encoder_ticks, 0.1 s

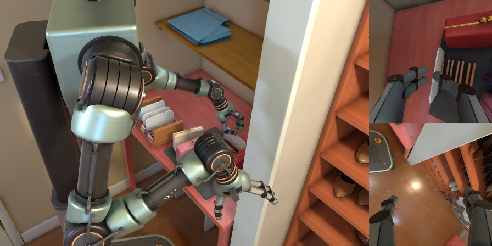R joints -23 18 142 12 -93 17, 362 -266 398, 41 0 -91, 91 -5 40, 126, tips 0 -75 146, 12 74 147, -12 74 147. L joints 8 10 58 25 -40 13, 528 305 121, 46 -10 -88, -80 -48 -36, 9, tips 0 14 145, 12 -12 146, -12 -12 146. Torso joints 923. Base. Camera 112 -795 1185, 13 74 -66, 99 -17 0
1787,2254,3660,2189,988,2240,126,0,-75,146,12,74,147,-12,74,147,2137,2165,2707,2330,1593,2199,9,0,14,145,12,-12,146,-12,-12,146,923,0,0,2048

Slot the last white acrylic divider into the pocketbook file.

1788,2253,3659,2189,987,2239,126,0,-75,146,12,74,147,-12,74,147,2140,2166,2702,2337,1593,2189,9,0,13,145,12,-12,146,-12,-13,146,923,0,0,2048
